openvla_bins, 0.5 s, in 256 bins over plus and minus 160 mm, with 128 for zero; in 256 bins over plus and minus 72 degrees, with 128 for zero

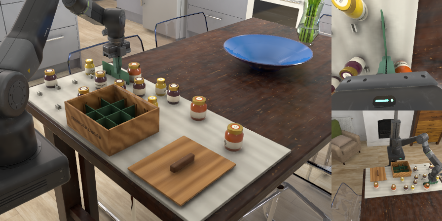R -205 -173 1580, -2 87 50, 72 -33 61, 2. Base. Camera 697, 2 -87 -50

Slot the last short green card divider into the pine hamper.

131 90 89 128 134 131 0 128 128 128
